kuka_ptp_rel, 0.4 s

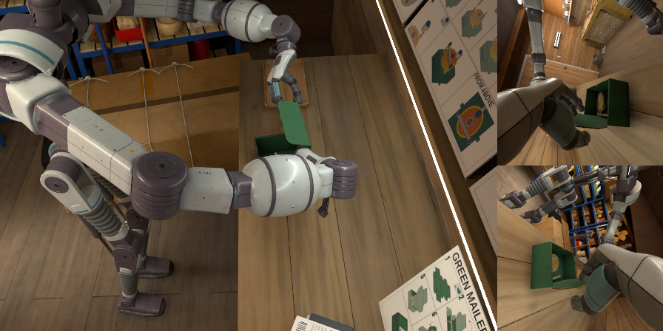R joints 90 38 -99 61 -27 79 28, 755 -152 185, 25 63 -73, -84 52 16, 23, tips 22 28 153, 22 89 155, 9 54 93. L joints 55 48 -50 93 117 -62 -115, 685 143 183, 48 -49 -73, 56 81 -18, 47, tips 21 -25 154, 34 -92 155, 9 -92 155. Torso joints 561. Base. Camera 693 -1173 1278, -9 68 -73, 100 7 -5

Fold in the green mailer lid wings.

R: PTP_REL {A1 -0.05, A2 -0.12, A3 0.04, A4 -0.08, A5 -0.02, A6 -0.02, A7 0.06}
L: PTP_REL {A1 0.03, A2 -0.21, A3 -0.02, A4 -0.18, A5 -0.11, A6 -0.02, A7 0.04}
L: GRIP(46.9)
